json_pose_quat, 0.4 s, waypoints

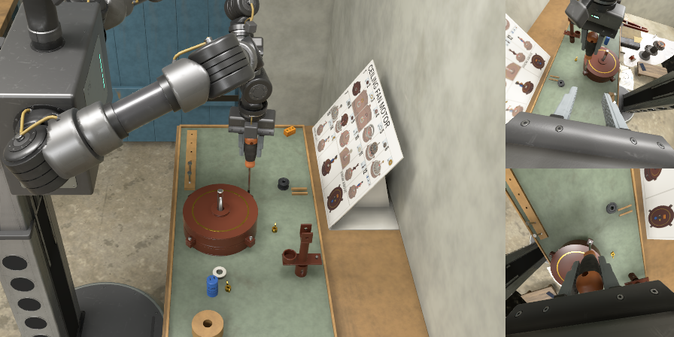R 481 60 216, -1 0 -100, 99 -11 -1, 33. L 462 244 289, 1 -71 -71, -100 -1 0, 46. Base. Camera 405 -1148 1294, 5 73 -69, 100 -4 4
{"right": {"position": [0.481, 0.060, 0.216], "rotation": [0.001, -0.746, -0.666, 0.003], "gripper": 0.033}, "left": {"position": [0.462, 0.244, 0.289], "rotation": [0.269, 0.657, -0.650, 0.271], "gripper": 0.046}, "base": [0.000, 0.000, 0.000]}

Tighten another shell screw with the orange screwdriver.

{"right": {"position": [0.480, 0.059, 0.215], "rotation": [-0.001, -0.366, -0.931, 0.003], "gripper": 0.000}}
